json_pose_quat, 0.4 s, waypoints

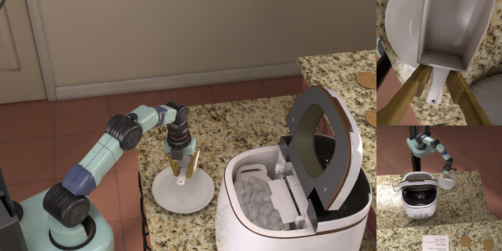R 448 72 1045, 4 -12 -99, 66 -74 11, 23. Camera -180 -821 2282, 42 59 -69, 82 -57 1
{"arm": {"position": [0.448, 0.072, 1.045], "rotation": [0.061, 0.934, 0.353, -0.003], "gripper": 0.023}}

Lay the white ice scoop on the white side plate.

{"arm": {"position": [0.447, 0.078, 0.970], "rotation": [0.058, 0.933, 0.354, -0.021], "gripper": 0.014}}
